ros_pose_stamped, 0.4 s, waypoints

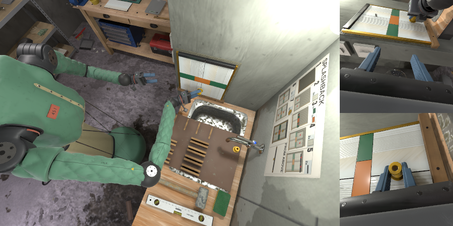R 901 121 115, 98 20 8, 8 -4 -100, 25. L 612 240 197, 99 -12 0, 1 8 -100, 70. Base. Camera 735 -379 1053, -5 38 -93, 99 -12 -10
right_pose: {position: {x: 0.9012, y: 0.1212, z: 0.1153}, orientation: {x: -0.539, y: 0.415, z: -0.479, w: 0.555}}
right_gripper: {position: 0.0252}
left_pose: {position: {x: 0.6119, y: 0.2399, z: 0.1974}, orientation: {x: -0.447, y: 0.548, z: -0.510, w: 0.491}}
left_gripper: {position: 0.0695}
base: {forward: 0.0000, left: 0.0000, turn_left: 0.000}

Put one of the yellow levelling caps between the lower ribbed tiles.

right_pose: {position: {x: 0.9016, y: 0.1213, z: 0.1163}, orientation: {x: -0.558, y: 0.520, z: -0.367, w: 0.532}}
right_gripper: {position: 0.0155}
left_pose: {position: {x: 0.6119, y: 0.2399, z: 0.1975}, orientation: {x: -0.447, y: 0.548, z: -0.509, w: 0.490}}
base: {forward: 0.0000, left: 0.0001, turn_left: 0.000}
